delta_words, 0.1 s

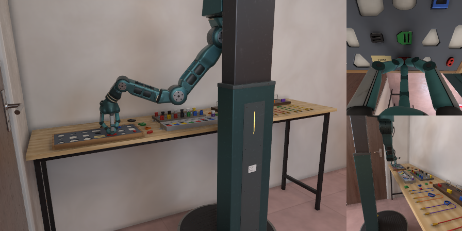R -314 385 1298, -1 100 0, 99 1 -13, 6, tips 0 -11 152, 10 6 152, -9 5 152. Base. Camera 426, -1 24 97, 100 3 0

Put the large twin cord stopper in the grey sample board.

R right 1 up 3 tipright 1 open 4t500498501i501500500m498501501 B500500500
